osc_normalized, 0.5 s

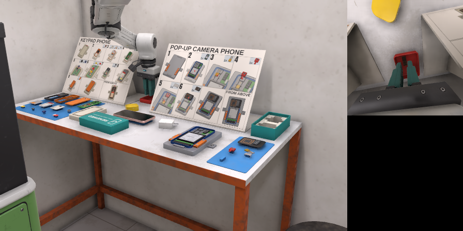R 875 351 48, 9 5 -99, 3 100 5, 16. Base. Camera -297 -547 432, 79 52 -32, 55 -84 -1

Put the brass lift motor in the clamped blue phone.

[-0.490, -0.036, 0.142, 0.000, 0.000, 0.000, 0.66, 0.000, 0.000, 0.000]
